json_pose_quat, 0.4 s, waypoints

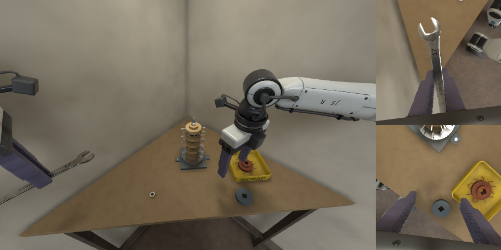R 389 -188 130, 0 1 -100, 46 -89 0, 86. L 359 290 221, 0 0 -100, -80 -60 0, 17. Base. Camera 155 -12 505, 76 -11 -64, -14 -99 0
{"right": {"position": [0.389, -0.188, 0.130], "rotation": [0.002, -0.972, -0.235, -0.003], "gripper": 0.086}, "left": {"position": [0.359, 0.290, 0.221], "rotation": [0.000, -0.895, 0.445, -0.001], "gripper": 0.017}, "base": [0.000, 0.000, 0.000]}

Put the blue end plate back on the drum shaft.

{"right": {"position": [0.337, -0.236, 0.057], "rotation": [0.003, -0.972, -0.235, 0.000]}, "left": {"position": [0.359, 0.290, 0.222], "rotation": [0.001, -0.895, 0.445, -0.001], "gripper": 0.000}}
